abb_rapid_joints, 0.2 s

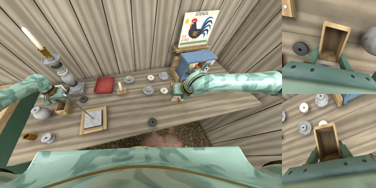R joints 85 55 -106 128 70 -84 107, 423 -221 1001, 42 0 -91, 1 -100 1, 57. L joints 52 62 -69 67 102 -80 -147, 443 518 883, 1 0 -100, -13 99 0, 57. Torso joints 428. Base. Camera 110 -2 1454, 56 -1 -83, -2 -100 0
T_ROB_R: MoveAbsJ [85.1,55.0,-105.9,127.7,70.3,-84.2,107.2], vmax, fine, tool0;
T_ROB_R: g_MoveTo 57.5;
T_ROB_L: MoveAbsJ [52.3,62.3,-69.3,66.9,102.1,-79.8,-146.6], vmax, fine, tool0;
T_ROB_L: g_MoveTo 57.5;
Set_torso [428.4];
Set_base [0.0,0.0,0.0];

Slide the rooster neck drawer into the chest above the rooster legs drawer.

T_ROB_R: MoveAbsJ [84.8,57.5,-105.6,126.0,69.7,-80.7,101.7], vmax, fine, tool0;
T_ROB_R: g_MoveTo 49.6;
T_ROB_L: MoveAbsJ [54.1,64.6,-69.7,70.5,103.4,-82.2,-144.1], vmax, fine, tool0;
T_ROB_L: g_MoveTo 49.6;
